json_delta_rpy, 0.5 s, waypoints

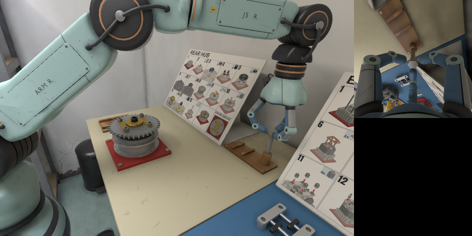R 546 -261 104, -1 0 -100, 47 -88 -1, 30, tips 0 -23 133, 20 11 132, -20 11 133. Base. Camera 108 -483 345, 49 76 -42, 84 -54 1

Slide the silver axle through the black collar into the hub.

{"arm": {"position": {"x": -0.1, "y": -0.2, "z": -2.6}, "rotation": {"roll": -0.1, "pitch": -0.1, "yaw": 0.0}, "grip": 0.14, "thumb": {"thumb_x": 0.0, "thumb_y": 5.0, "thumb_z": 0.0}, "index": {"index_x": -4.0, "index_y": -2.0, "index_z": 0.0}, "middle": {"middle_x": 4.0, "middle_y": -2.0, "middle_z": 0.0}}, "base": {"forward": 0.2, "left": -0.1, "turn_left": 0.0}}
